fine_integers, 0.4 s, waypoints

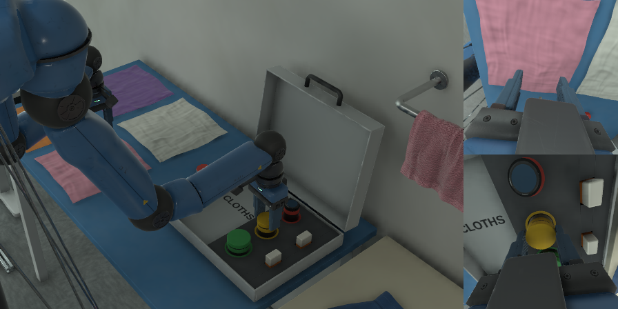R 549 -205 81, 1 0 -100, 0 -100 0, 48. L 358 329 123, 0 -1 -100, 100 0 0, 60. Base. Camera -223 -1116 1198, 47 64 -61, 81 -59 0
54918,-20509,8079,-31402,7,-176,4831,35814,32862,12250,22204,22169,-77,5989,0,0,0

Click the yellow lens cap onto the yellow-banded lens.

54865,-20468,8462,-31348,-8,-56,3854,35939,32835,12249,22213,22178,-90,5989,11,-15,-3
